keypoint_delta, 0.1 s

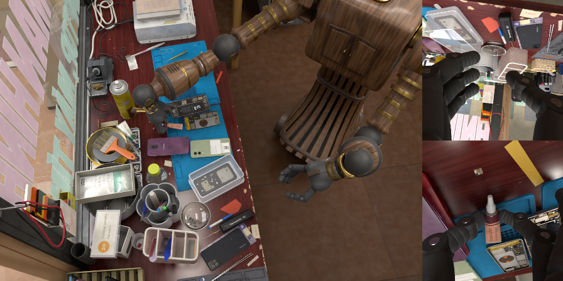R -206 1293 744, 19 98 8, 5 -9 100, 13, tips 0 -17 144, 23 79 145, 0 14 146, -23 77 145. L 221 1126 415, -74 67 -6, 14 6 -99, 31, tips 0 25 145, 23 -24 146, 0 -24 147, -23 -24 147. Camera 1317, -2 89 46, 100 2 0

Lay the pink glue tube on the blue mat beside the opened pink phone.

R498503500501498514500500488t500502499i500500500m500497499r500500500 L500501500500500496499499505t500500500i500500500m500500500r500500500
